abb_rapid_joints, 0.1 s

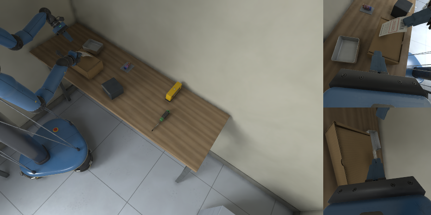R joints -38 4 89 2 -31 99, 531 148 182, 68 56 -47, 48 15 87, 0. L joints 31 20 77 46 -100 90, 556 318 183, 29 -65 -70, -91 -41 0, 0. Torso joints 801. Base. Camera 217 -969 1251, 40 33 -86, 75 -65 10
T_ROB_R: MoveAbsJ [-38.5,4.2,89.1,2.1,-31.3,98.7], vmax, fine, tool0;
T_ROB_R: g_MoveTo 0.2;
T_ROB_L: MoveAbsJ [31.0,20.2,77.2,45.7,-100.0,90.3], vmax, fine, tool0;
T_ROB_L: g_MoveTo 0.0;
Set_torso [800.5];
Set_base [0.0,0.0,0.0];

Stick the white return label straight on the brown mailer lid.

T_ROB_R: MoveAbsJ [-41.4,6.1,87.2,-7.5,-31.6,109.8], vmax, fine, tool0;
T_ROB_R: g_MoveTo 0.1;
T_ROB_L: MoveAbsJ [30.9,20.0,77.6,45.7,-100.0,90.5], vmax, fine, tool0;
Set_base [0.0,0.1,0.0];
